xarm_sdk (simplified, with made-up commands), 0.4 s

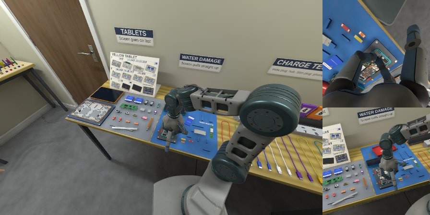R 385 91 51, 0 0 -100, 31 95 0, 0, tips 0 -10 158, 106 0 152, 0 9 158, -108 0 151. Base. Camera 21 161 633, 70 -2 -72, -3 -100 0
arm.set_servo_cartesian([384.9, 91.3, 51.2, -179.8, -0.1, 161.7])
arm.set_gripper_position(2)
arm.move_thumb(0.0, -10.0, 157.7)
arm.move_index(106.3, 0.0, 151.6)
arm.move_middle(0.0, 9.4, 157.7)
arm.move_ring(-108.1, 0.0, 150.9)
base.move(0.0, 0.0, 0.0)

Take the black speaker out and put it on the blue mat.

arm.set_servo_cartesian([419.9, 33.4, 62.4, -179.8, -0.1, 161.7])
arm.set_gripper_position(0)
arm.move_thumb(0.0, 0.8, 151.8)
arm.move_index(97.8, 0.0, 156.2)
arm.move_middle(0.0, -5.7, 148.9)
arm.move_ring(-108.9, 0.0, 150.9)
base.move(0.1, 0.0, 0.0)
